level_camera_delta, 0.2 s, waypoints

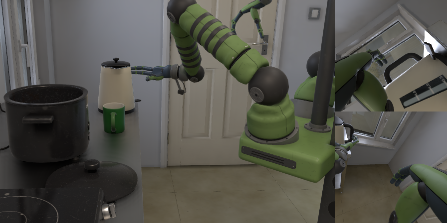R 355 190 1730, 0 100 0, -77 0 64, 118, tips 15 -28 141, 23 110 144, 6 110 144. L -124 359 1626, -91 0 -42, 42 0 -91, 118, tips 15 51 124, 23 -134 127, 6 -134 127. Camera 1407, 1 30 95, 100 -2 0

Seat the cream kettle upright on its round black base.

R499499499 L499499499t500500500i500500500m500500500
